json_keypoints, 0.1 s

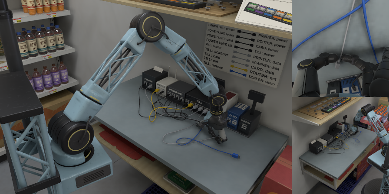R 771 -105 4, 18 2 -98, 15 99 5, 8, tips 0 -19 157, 30 124 157, 0 13 160, -30 123 159. Base. Camera -126 -818 851, 47 73 -49, 85 -53 2
{"arm": {"points": [748.8, -107.3, 121.8, 768.7, -119.2, 3.3, 773.0, -91.4, 4.5], "thumb": [0.0, -18.5, 157.0], "index": [30.3, 124.5, 157.0], "middle": [0.0, 12.9, 159.9], "ring": [-30.3, 122.9, 158.6]}, "base": [0.0, 0.0, 0.000]}

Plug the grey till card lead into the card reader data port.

{"arm": {"points": [749.2, -106.5, 119.2, 769.4, -115.1, 0.7, 772.7, -94.4, 1.7], "thumb": [0.0, -15.5, 158.0], "index": [30.3, 124.3, 156.5], "middle": [0.0, 7.9, 159.9], "ring": [-30.3, 125.2, 156.3]}}
